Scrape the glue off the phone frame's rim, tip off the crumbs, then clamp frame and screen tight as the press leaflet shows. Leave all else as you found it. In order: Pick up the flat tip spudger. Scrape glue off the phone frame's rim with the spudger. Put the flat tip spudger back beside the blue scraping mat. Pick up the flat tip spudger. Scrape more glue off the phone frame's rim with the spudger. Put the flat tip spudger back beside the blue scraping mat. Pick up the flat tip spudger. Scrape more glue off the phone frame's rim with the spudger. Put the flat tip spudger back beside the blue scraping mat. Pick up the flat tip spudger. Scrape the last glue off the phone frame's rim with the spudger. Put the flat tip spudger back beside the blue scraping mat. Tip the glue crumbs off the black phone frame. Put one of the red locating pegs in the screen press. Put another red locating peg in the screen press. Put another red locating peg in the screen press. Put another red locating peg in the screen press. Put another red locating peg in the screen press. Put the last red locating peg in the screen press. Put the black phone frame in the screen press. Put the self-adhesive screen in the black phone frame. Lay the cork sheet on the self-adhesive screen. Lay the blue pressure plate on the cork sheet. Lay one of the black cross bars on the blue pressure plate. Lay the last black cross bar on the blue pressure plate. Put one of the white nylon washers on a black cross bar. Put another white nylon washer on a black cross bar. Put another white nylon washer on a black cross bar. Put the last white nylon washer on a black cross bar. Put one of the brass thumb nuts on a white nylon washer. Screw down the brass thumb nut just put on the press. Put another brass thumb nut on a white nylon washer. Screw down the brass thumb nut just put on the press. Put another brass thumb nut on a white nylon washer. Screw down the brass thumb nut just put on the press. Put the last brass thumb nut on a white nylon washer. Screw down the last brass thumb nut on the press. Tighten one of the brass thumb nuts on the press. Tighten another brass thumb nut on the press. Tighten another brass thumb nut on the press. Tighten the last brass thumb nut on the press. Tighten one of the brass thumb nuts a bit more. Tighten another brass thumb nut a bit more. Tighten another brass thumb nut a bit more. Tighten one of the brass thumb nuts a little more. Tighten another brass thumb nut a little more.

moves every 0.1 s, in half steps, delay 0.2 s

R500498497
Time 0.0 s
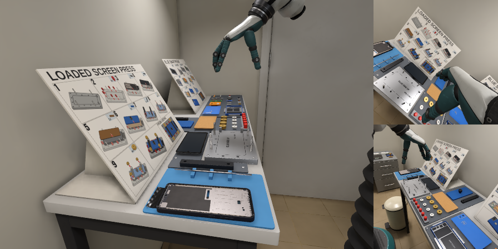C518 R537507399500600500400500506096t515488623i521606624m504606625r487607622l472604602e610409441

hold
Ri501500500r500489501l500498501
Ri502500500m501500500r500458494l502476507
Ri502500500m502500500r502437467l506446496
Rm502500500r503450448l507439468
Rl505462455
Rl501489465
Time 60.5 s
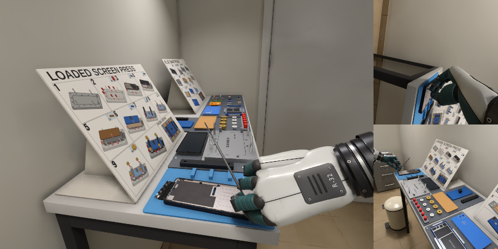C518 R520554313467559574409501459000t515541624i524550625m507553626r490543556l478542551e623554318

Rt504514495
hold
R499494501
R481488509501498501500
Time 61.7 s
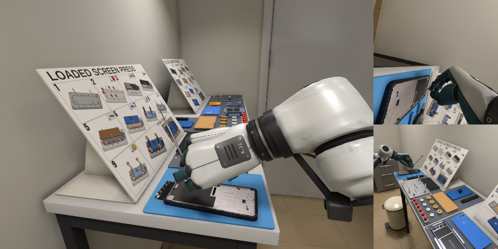C518 R498550327462558572412501453000t515540624i524551625m507553626r490543556l478542551e608546330

R472510526
R485508511
R496504504
hold
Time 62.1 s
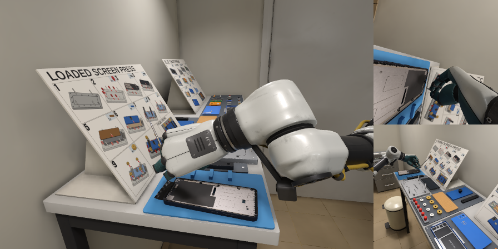C518 R489552335461559571413501451000t515540624i524551625m507553626r490543556l478542551e602541336

hold
hold
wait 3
R508496500499504501500
R515496502499508501500
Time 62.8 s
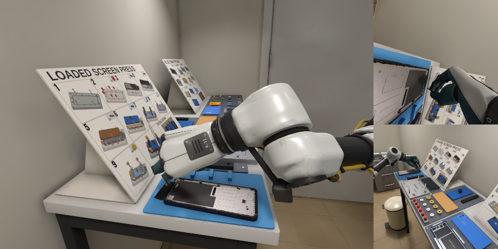C518 R489553336461558571413500451000t515540624i524551625m507553626r490543556l478542551e602541336

R517496501500508500500
R513496499
R507496499500502500500i497493497m499492496
hold
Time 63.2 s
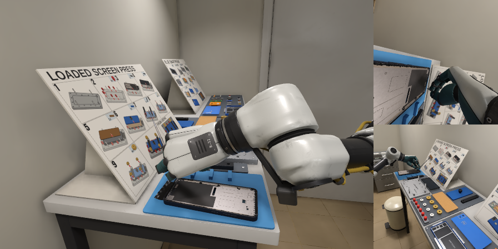C518 R491553336464559572411500455000t515540624i524551625m507553626r490543556l478542551e603542336

hold
hold
hold
hold
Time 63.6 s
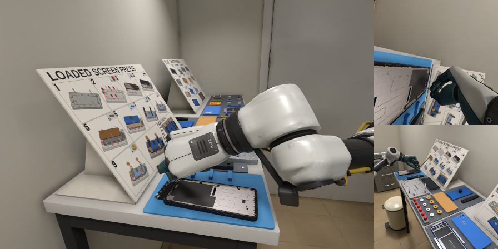C518 R491553336464559572411500455000t515540624i523551625m507552625r490543556l478542551e603542336

R501496501500508500500
R500498503500518500500
R500500503500522500500
R501500501500522500500
R500500503500520500500
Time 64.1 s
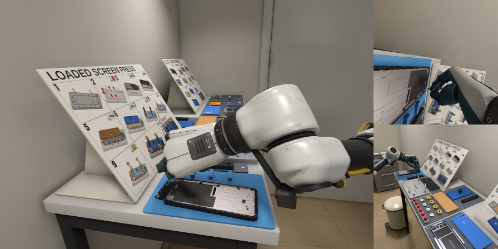C518 R491553337469559574408500461000t515540624i523551625m507552625r490543556l478542551e602541333

R497498503501518501500
R496500501501516501500
R496500498500512500500
R497500497
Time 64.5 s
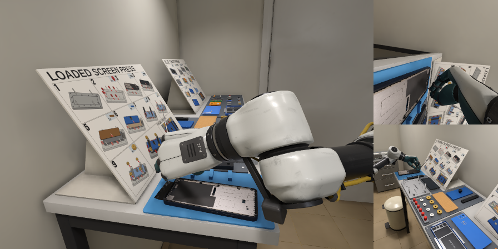C518 R491554337480559578403500475000t515540624i523551625m507552625r490543556l478542551e598539328

R499502496
hold
hold
hold
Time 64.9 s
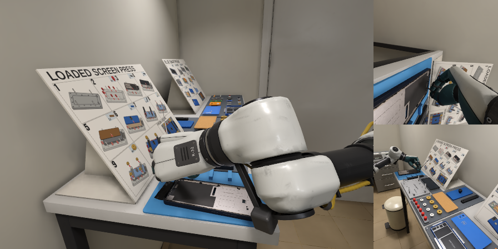C518 R490555337484559579402500480000t515540624i523551625m507552625r490543556l478542551e597537325

hold
hold
hold
R499498493
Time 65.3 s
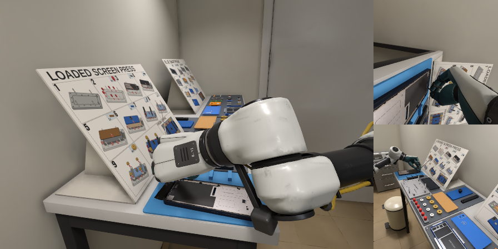C518 R490555337484559579402500480000t515540624i522551625m507552625r490543556l478542551e596537325

R496500484
R497500479
R495498477
R494496479i499494497
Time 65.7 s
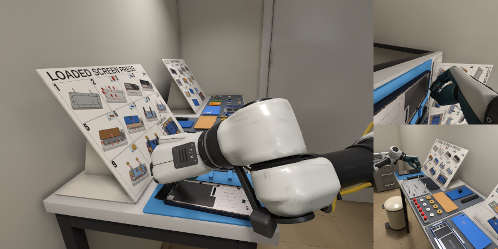C518 R489555336484559579402500480000t515540624i522551625m507552625r490543556l478542551e596536323

R494496476
R494496476
R495496477
R498496483500492500500
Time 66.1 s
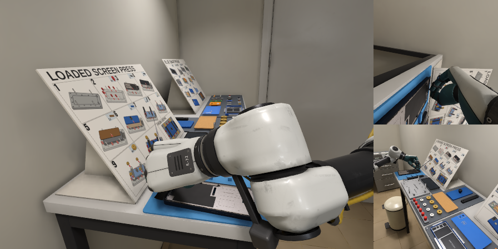C518 R488555331484559579402500480000t515540624i523550624m507552626r490543556l478542551e595534319

R499496487500486500500
R500498489501482501500
R499496487501480501500
R499496490500480500500
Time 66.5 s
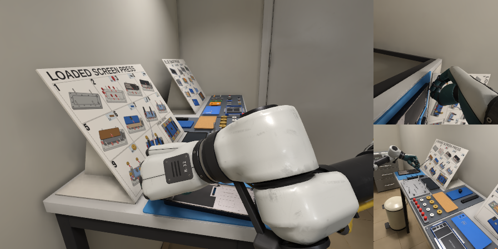C518 R486555327480559578403501475000t515540624i523551624m507552626r490543556l478542551e595534318

R500496492500480500500t503515494i499495498m499492495
R502498493500480500500
R502496493500482500500
R503496494499482501500
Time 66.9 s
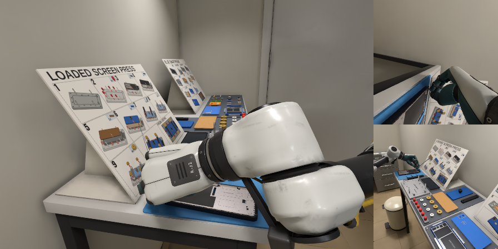C518 R485555325469559575408500461000t515540624i523551624m507553626r490543556l478542551e597537320

R505496493499482501500
R506498495500480500500
R506498495500480500500
R509498495500476500500
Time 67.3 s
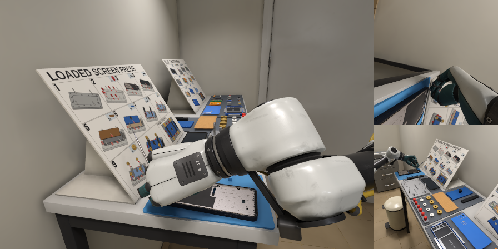C518 R485555323459559570414500449000t514540624i523551624m507553625r490543556l478542551e599539324

R512498495500470500500
R516498496500468500500
R516498496500470500500t505515495
R517498495500472500500
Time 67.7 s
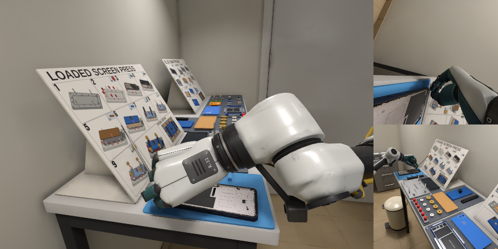C518 R486555322447559561424500435000t514540624i523551624m507553625r490543556l478542551e602542331

R517498495500474500500
R511498498500482500500
hold
hold
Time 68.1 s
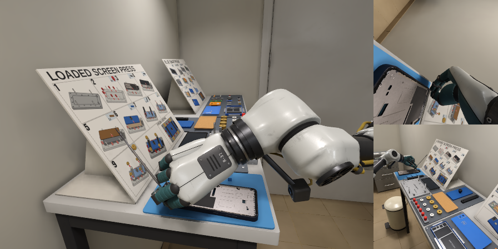C518 R488555321436558549439500420000t515540624i523551624m507553625r490543556l478542551e606544340

hold
hold
hold
hold
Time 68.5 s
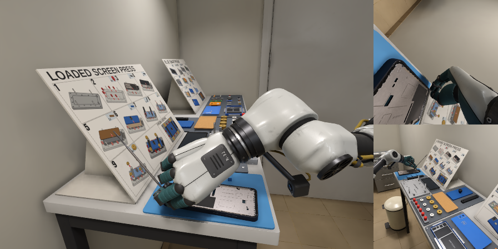C518 R488555321434558547442500418000t515540624i523551624m507553625r490543556l478542551e606544342

R504488507499512499500
R504480516499522496500
R503480524500530494500
R504484528502534496500
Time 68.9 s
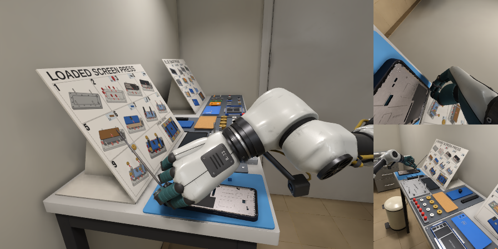C518 R489555321435559548440500420000t515541624i523552625m507552625r490543556l478542551e606544341

R506486530501538499500
R507486529501538499500
R509488524501538501500
R512488522503538503500
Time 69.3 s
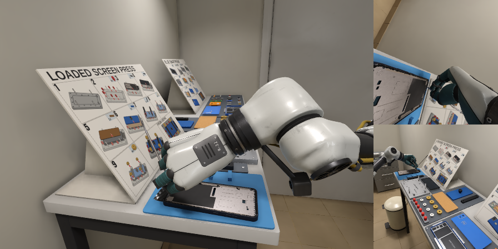C518 R490552327450561562423503436000t516541624i523552625m507552625r490543556l478542551e603542337

R512492519501536504500
R511492517501534504500
R505502514501524504500
R498508510503514503500
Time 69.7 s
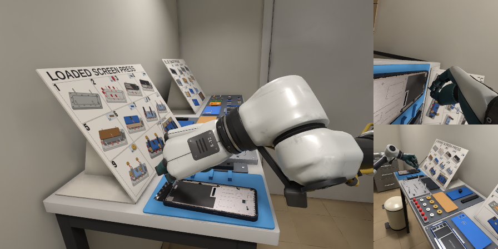C518 R492551333468560573409502459000t516541624i523552625m507552625r490543556l478542551e601541331

R497508508501508501500
R497502506
hold
hold
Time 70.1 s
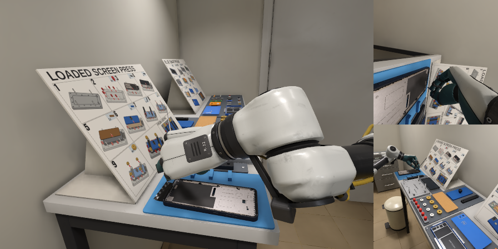C518 R492553336477559578404500471000t516541624i523552625m507552625r490543556l478542551e600540328

hold
hold
Rt502514494
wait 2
R500500500500504500500
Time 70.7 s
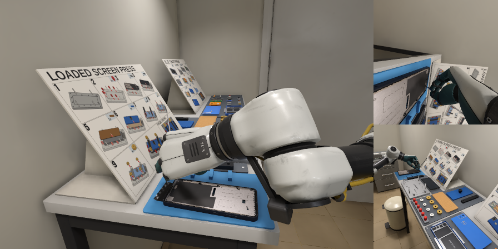C518 R492553336477559578404500471000t516541624i523552625m507552625r490543556l478542551e599540328

R499502501500508500500
R496500498500510500500
R494500497500510500500m499493497
R494498497
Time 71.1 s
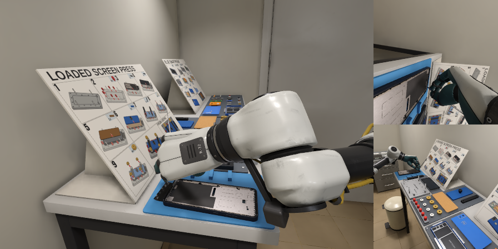C518 R491554336480559578403500475000t516541624i523552625m507552625r490543556l478542551e599539327

R496498498
R496498498
R499500499
R500502497
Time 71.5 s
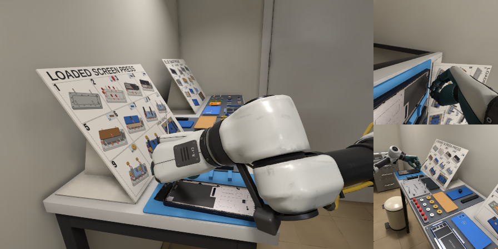C518 R490554336483559579402500478000t516541624i523552625m507552625r490543556l478542551e597537324

R499502496
R499502493
R498500489
R496498484
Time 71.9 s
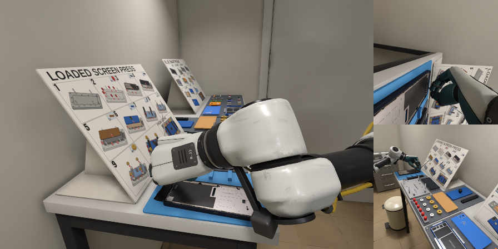C518 R489555335483559579402500478000t515541624i523552625m507552625r490543556l478542551e596536324

R495498480
R497498479
R497498479
R497496479
